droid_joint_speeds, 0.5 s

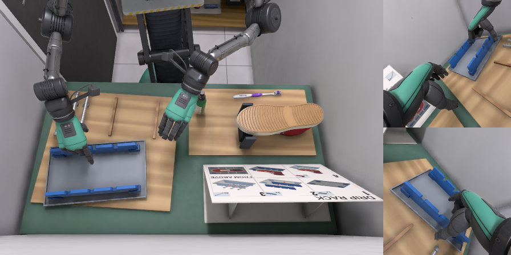R joints 6 30 3 110 31 -77 2, 479 -317 102, -2 -1 -100, 99 10 -2, 66, tips 15 -7 124, 15 103 124, 6 43 75, -10 40 66, -21 39 61. L joints 33 24 -49 109 29 -59 21, 469 -49 145, 12 -23 -97, -77 59 -24, 75, tips 15 -2 125, 21 -92 126, 4 -92 126, -12 -92 122, -27 -90 109. Torso joints 327. Base. Camera 782 -60 911, -35 9 -93, 19 98 3

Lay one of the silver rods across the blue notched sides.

[-0.16, -0.16, 0.14, 0.27, -0.36, -0.03, 0.43, 0.69, 0.000, 0.036, 0.000, 0.000, -0.038, -0.001, 0.000, 0.000, 0.000, 0.000, 0.000, 0.000, 0.000, 0.000, 0.000, 0.00, 0.00, 0.00, 0.00, 0.00, 0.00, 0.00, 0.22, 0.000, 0.000, 0.000, 0.000, 0.000, 0.000, 0.000, 0.000, 0.000, 0.000, 0.000, 0.000, 0.000, 0.000, 0.000, -0.001, 0.000, 0.000, 0.000]
